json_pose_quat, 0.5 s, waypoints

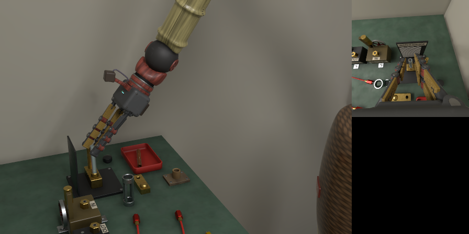R 755 58 120, 52 38 -76, 57 -82 -1, 25. Camera 369 988 654, 18 -89 -42, -98 -20 1
{"arm": {"position": [0.755, 0.058, 0.120], "rotation": [0.109, -0.897, -0.280, -0.325], "gripper": 0.025}}

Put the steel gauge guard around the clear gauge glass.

{"arm": {"position": [0.752, 0.060, 0.153]}}
